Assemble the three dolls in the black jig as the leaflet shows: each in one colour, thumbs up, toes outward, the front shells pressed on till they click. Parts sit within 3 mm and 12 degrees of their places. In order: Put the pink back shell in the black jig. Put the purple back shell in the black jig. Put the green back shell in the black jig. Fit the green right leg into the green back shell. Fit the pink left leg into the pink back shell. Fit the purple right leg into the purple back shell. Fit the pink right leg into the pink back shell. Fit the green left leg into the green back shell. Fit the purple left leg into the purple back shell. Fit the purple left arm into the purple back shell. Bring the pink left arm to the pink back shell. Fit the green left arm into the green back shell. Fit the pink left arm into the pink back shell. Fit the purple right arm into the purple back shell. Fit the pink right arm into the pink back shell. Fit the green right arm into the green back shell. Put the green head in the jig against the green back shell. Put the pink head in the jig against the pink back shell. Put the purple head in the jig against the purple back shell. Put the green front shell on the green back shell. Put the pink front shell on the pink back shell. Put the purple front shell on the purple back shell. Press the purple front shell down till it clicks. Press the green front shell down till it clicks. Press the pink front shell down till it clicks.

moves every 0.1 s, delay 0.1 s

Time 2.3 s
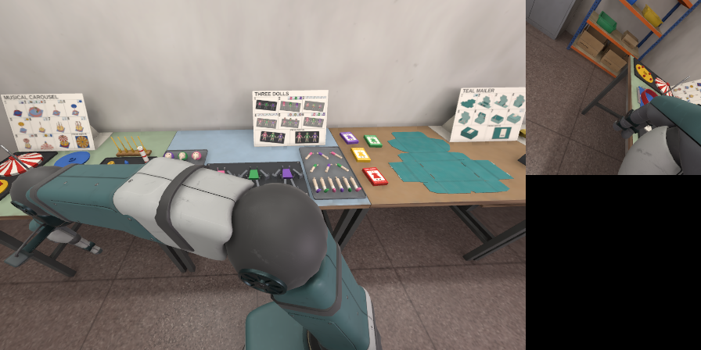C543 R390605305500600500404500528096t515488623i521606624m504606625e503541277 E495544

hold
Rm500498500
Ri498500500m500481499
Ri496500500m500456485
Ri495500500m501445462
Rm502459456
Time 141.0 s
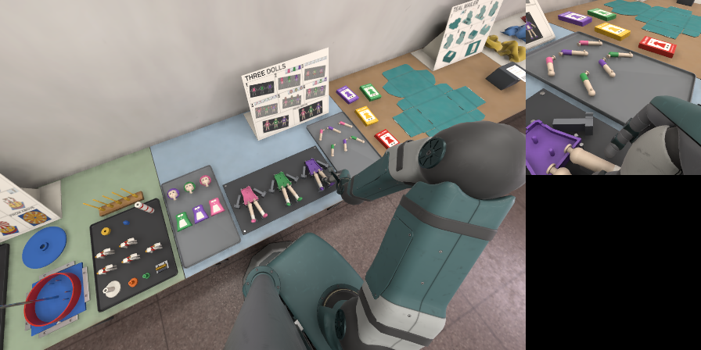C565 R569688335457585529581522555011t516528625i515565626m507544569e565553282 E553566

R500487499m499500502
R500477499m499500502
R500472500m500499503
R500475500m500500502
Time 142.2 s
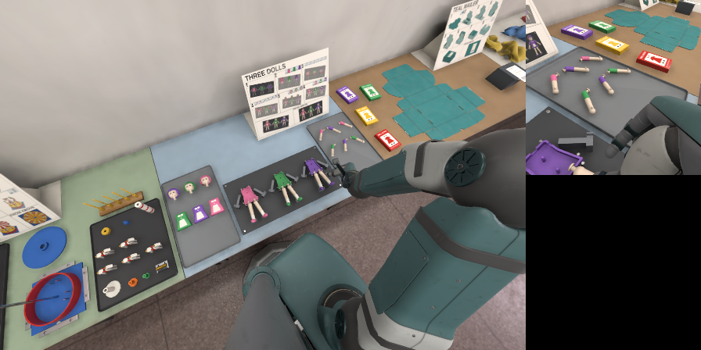C565 R570676339458586528580520557011t515529625i515565626m506544574e563545274 E553566

R513500548499491494500
R516500555499491493500
R517501556500490493500
R517500557500490492500
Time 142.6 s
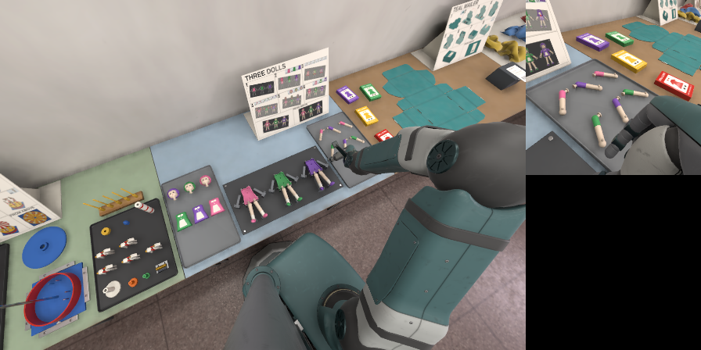C565 R576677359463590522573514566010t515529625i515564626m506544574e565552281 E553566

R518500556500490492500
R519500556500490492500
R519501556500491492500
R519501556500491492500
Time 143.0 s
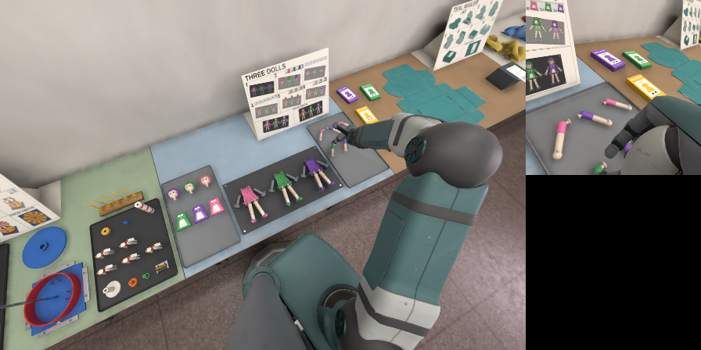C565 R583677382470594516564508576010t515529625i515564626m506544574e567563290 E553566

R520500556500491492500
R520500555500491492500
R520501552500491493500
R516501541500493494500
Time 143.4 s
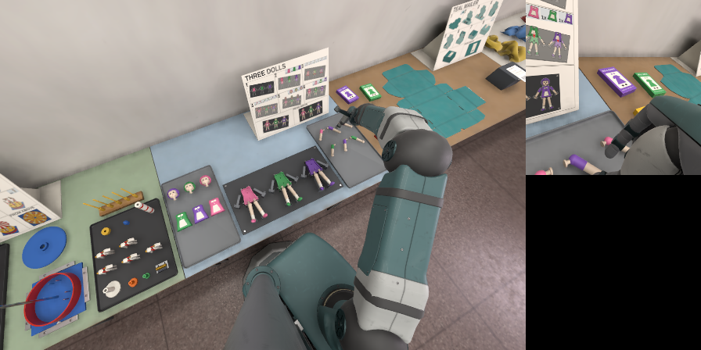C565 R591678404479597511554503584010t515529625i515564626m506544574e570581299 E553566

R512500529501495496500
R507499515
R503500505501499499500
hold
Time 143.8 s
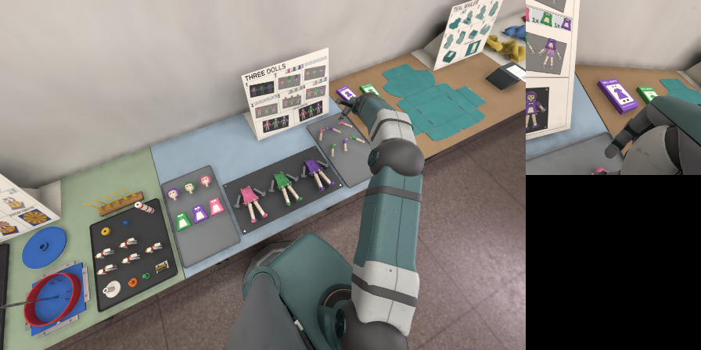C565 R594678412482598510550501586010t515529625i515564626m506544574e571591302 E553566

hold
R498505495501501500500i500501500
R497511489501501501500
R495519484501501501500
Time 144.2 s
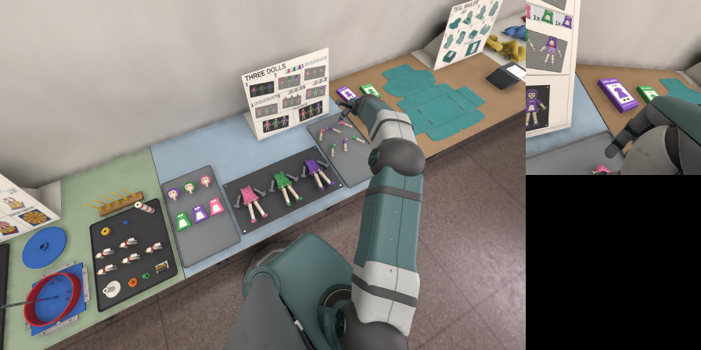C565 R593680410482598511551500586011t515529625i515565626m506544574e571589302 E553566

R495524482501501501500
R496525486501501501500
R498524492
R499521497
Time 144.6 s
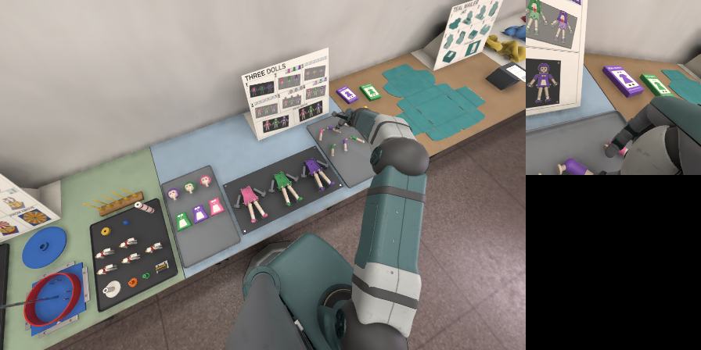C565 R592690405481597512552499585011t515529625i515565626m506544574e571589302 E553566

R500518500
R500512500
R500508500
hold
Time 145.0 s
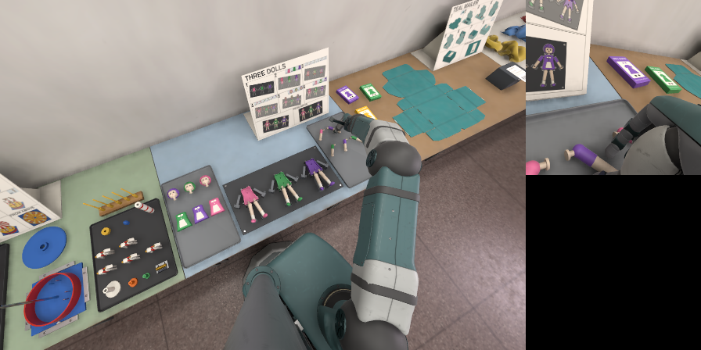C565 R592695405481597512552499585011t515529625i515565626m506544574e571593302 E553566

hold
Rt500506500i500494500
hold
Rt500507500i501493500
Rt500507499i501493499
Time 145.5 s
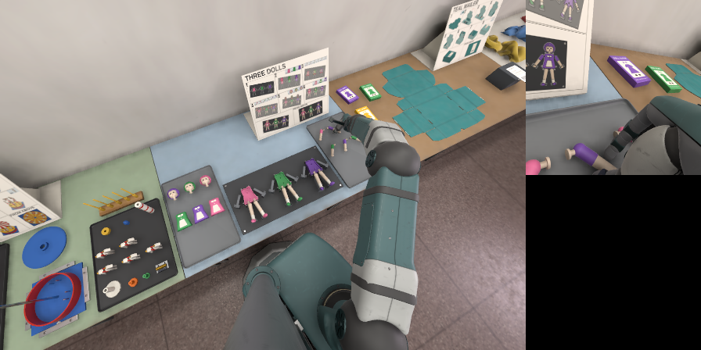C565 R592695405481597512552499585005t515532625i515561626m506544574e571594303 E553566

Rt500504499i501496499
Rt500507497i501493497m500500498
Rt500508497i501493497m500500497
Rt500509498i501492498m500500497
